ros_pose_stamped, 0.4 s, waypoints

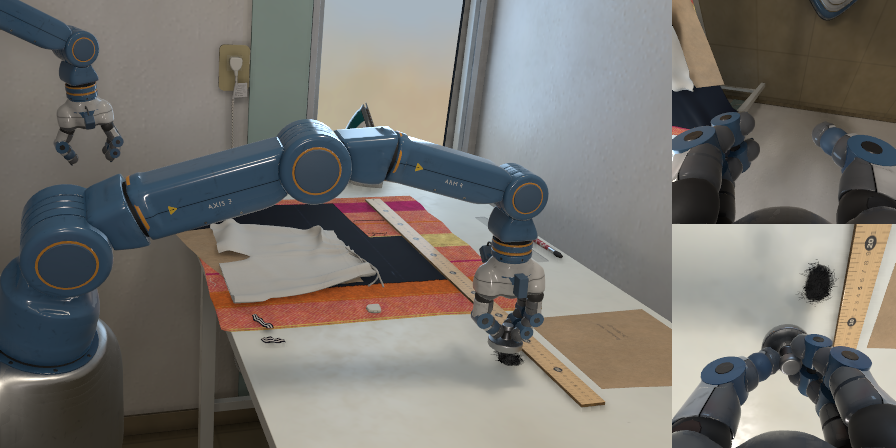R 437 -666 948, 5 -5 -100, 64 -77 7, 7, tips 0 -14 114, 16 15 116, -15 15 116. L 496 234 1054, 17 2 -99, -80 59 -13, 50, tips 0 37 116, 15 -35 117, -15 -35 117. Camera -661 -902 1466, 85 42 -32, 46 -88 7
right_pose: {position: {x: 0.4373, y: -0.6662, z: 0.9478}, orientation: {x: 0.939, y: 0.341, z: 0.013, w: 0.033}}
right_gripper: {position: 0.0069}
right_thumb: {thumb_x: 0.0000, thumb_y: -0.0143, thumb_z: 0.1141}
right_index: {index_x: 0.0160, index_y: 0.0154, index_z: 0.1164}
right_middle: {middle_x: -0.0153, middle_y: 0.0149, middle_z: 0.1162}
left_pose: {position: {x: 0.4960, y: 0.2344, z: 1.0537}, orientation: {x: -0.453, y: 0.887, z: -0.030, w: 0.080}}
left_gripper: {position: 0.0499}
left_thumb: {thumb_x: 0.0000, thumb_y: 0.0374, thumb_z: 0.1158}
left_index: {index_x: 0.0152, index_y: -0.0352, index_z: 0.1174}
left_middle: {middle_x: -0.0154, middle_y: -0.0351, middle_z: 0.1174}

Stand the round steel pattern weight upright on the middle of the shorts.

right_pose: {position: {x: 0.4978, y: -0.5155, z: 0.9736}, orientation: {x: 0.886, y: 0.462, z: 0.030, w: 0.034}}
right_gripper: {position: 0.0000}
right_thumb: {thumb_x: 0.0000, thumb_y: -0.0088, thumb_z: 0.1112}
right_index: {index_x: 0.0120, index_y: 0.0094, index_z: 0.1134}
right_middle: {middle_x: -0.0125, middle_y: 0.0103, middle_z: 0.1139}
left_pose: {position: {x: 0.4959, y: 0.2354, z: 1.0535}, orientation: {x: -0.453, y: 0.887, z: -0.031, w: 0.080}}
left_gripper: {position: 0.0498}
left_thumb: {thumb_x: 0.0000, thumb_y: 0.0377, thumb_z: 0.1164}
left_index: {index_x: 0.0152, index_y: -0.0353, index_z: 0.1174}
left_middle: {middle_x: -0.0154, middle_y: -0.0353, middle_z: 0.1173}
